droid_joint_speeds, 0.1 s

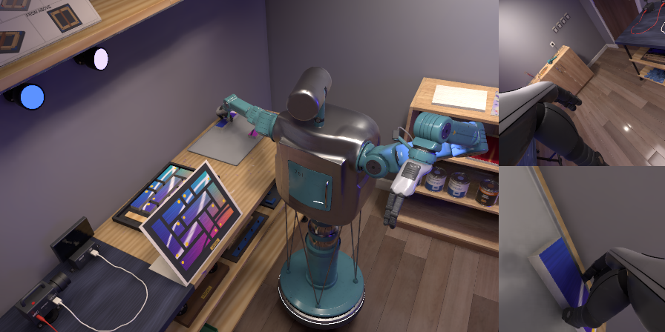R joints -47 36 100 40 39 -43 -29, -279 -814 24, -45 -6 -89, 13 -99 0, 29, tips 15 16 124, 15 76 125, 6 44 71. L joints 18 123 26 93 119 -85 16, 386 416 510, 0 0 -100, -100 0 0, 96, tips 15 12 123, 21 -106 124, 4 -106 125. Torso joints 313. Base. Camera 1155 610 1271, -58 -52 -63, -61 79 -9

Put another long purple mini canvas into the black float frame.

[-0.13, -0.10, 0.05, 0.35, -0.02, -0.25, 0.16, 0.86, -0.004, 0.029, -0.009, 0.003, -0.024, -0.009, 0.000, 0.000, -0.013, 0.00, -0.01, 0.00, 0.00, 0.00, 0.00, -0.01, 0.00, 0.000, 0.000, 0.000, 0.000, 0.000, 0.000, 0.000, 0.000, 0.000, 0.000, 0.000, 0.000, 0.00]
